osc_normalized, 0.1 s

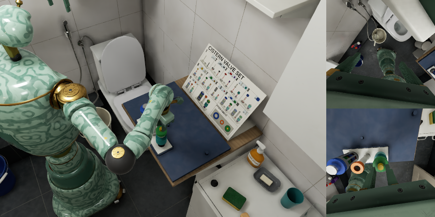R 221 -513 184, 0 0 -100, -35 -94 0, 27. L 478 246 391, 0 0 -100, 0 -100 0, 110. Base. Camera -319 -826 1115, 53 30 -79, 50 -87 1

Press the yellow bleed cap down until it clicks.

[0.000, 0.000, 0.000, 0.000, 0.000, 0.000, 0.89, 0.000, 0.000, 0.000, 0.000, 0.000, 0.000, -1.00, 0.000, 0.000, 0.000]
